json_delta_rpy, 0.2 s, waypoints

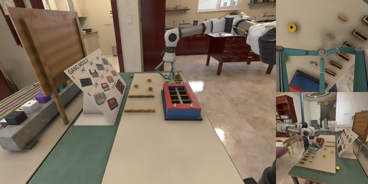R 324 -610 19, 5 -1 -100, -98 20 -5, 20, tips 0 -16 167, 14 8 167, -14 9 167. Base. Camera 605 230 417, -8 -88 -47, -99 12 -6

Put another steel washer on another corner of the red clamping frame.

{"arm": {"position": {"x": 0.8, "y": 1.6, "z": -4.5}, "rotation": {"roll": 0.0, "pitch": 0.1, "yaw": -0.5}, "grip": 0.12, "thumb": {"thumb_x": 0.0, "thumb_y": -0.1, "thumb_z": 0.0}, "index": {"index_x": 0.1, "index_y": 0.0, "index_z": -0.1}, "middle": {"middle_x": 0.4, "middle_y": -0.1, "middle_z": 0.8}}}
